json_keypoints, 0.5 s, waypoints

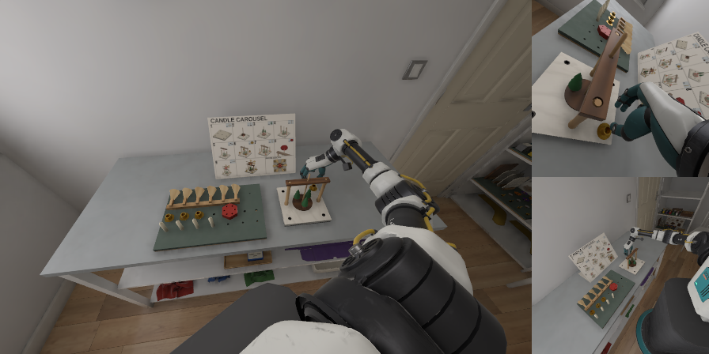R 399 -556 85, 0 2 -100, 66 75 2, 30, tips 15 24 124, 24 70 126, 6 69 125, -10 40 64, -21 39 58. Base. Head -36 45. Camera 70 -55 683, 56 -41 -72, -59 -81 1
{"arm": {"points": [398.5, -558.4, 205.1, 382.2, -574.7, 84.7, 415.6, -536.9, 85.6], "thumb": [14.9, 24.0, 124.4], "index": [23.7, 69.8, 125.8], "middle": [6.1, 68.9, 125.4], "ring": [-10.1, 39.8, 63.6], "little": [-21.5, 39.1, 58.3]}, "base": [0.0, 0.0, 0.000], "head": [-0.626, 0.779]}

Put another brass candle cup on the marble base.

{"arm": {"points": [451.8, -429.3, 232.3, 439.6, -449.1, 111.9, 463.1, -405.1, 112.6], "thumb": [15.0, 24.1, 124.5], "index": [23.7, 68.9, 125.8], "middle": [6.1, 69.0, 125.4], "ring": [-10.1, 39.8, 65.1], "little": [-21.0, 39.1, 58.8]}}
